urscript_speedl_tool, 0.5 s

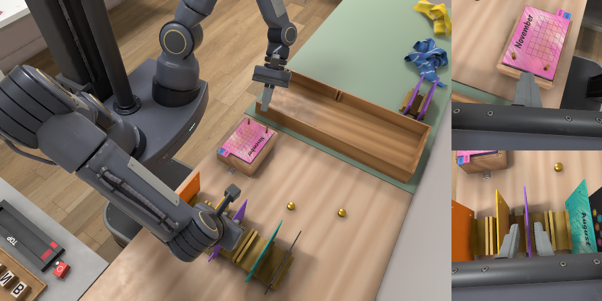R 9 712 329, 29 82 50, 83 5 -56, 22. L 125 739 728, -21 77 -61, -95 0 32, 0. Base. Camera 849, 0 80 60, 100 0 0

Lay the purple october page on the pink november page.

speedl(in_tool([-0.052, 0.000, 0.072, -0.01, -0.02, -0.01]), a=5) # right
rq_move(203) # right
speedl(in_tool([0.000, 0.000, 0.000, 0.00, 0.00, 0.00]), a=5) # left
rq_move(254) # left
set_base([0.000, 0.000, 0.000])
